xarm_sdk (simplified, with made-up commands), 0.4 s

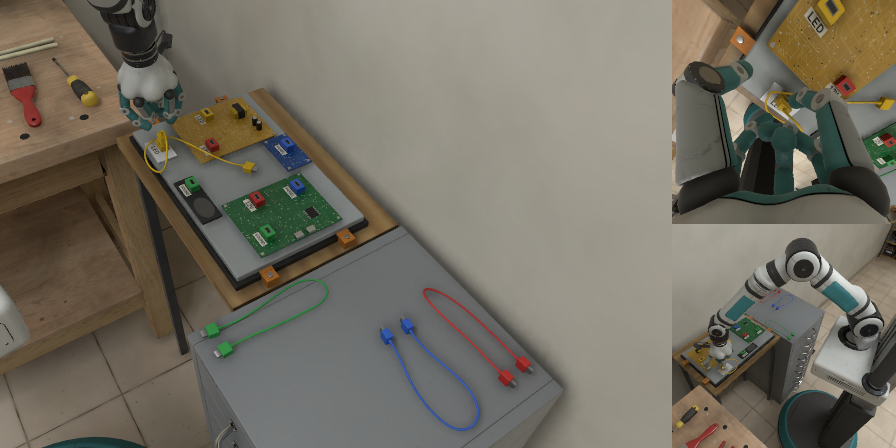R 567 286 92, 7 2 -100, -35 -94 -4, 55, tips 0 -66 147, 21 -7 147, -10 -15 110, 14 -19 86, -22 -7 146. Base. Camera 124 -575 853, 50 44 -74, 71 -70 6
arm.set_servo_cartesian([566.5, 286.3, 92.2, -177.5, -3.6, -20.6])
arm.set_gripper_position(296)
arm.move_thumb(0.0, -65.6, 146.8)
arm.move_index(21.2, -7.0, 146.7)
arm.move_middle(-9.6, -15.2, 109.5)
arm.move_ring(13.7, -18.7, 86.0)
arm.move_little(-21.8, -6.6, 146.3)
base.move(0.0, 0.0, 0.0)

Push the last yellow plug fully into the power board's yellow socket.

arm.set_servo_cartesian([572.7, 274.5, 131.6, -181.9, -5.8, 4.2])
arm.set_gripper_position(303)
arm.move_index(21.2, -6.1, 146.9)
arm.move_middle(-12.4, -18.0, 96.8)
arm.move_ring(12.7, -17.2, 93.0)
arm.move_little(-21.9, -6.7, 146.1)
base.move(-0.1, -0.1, 0.0)
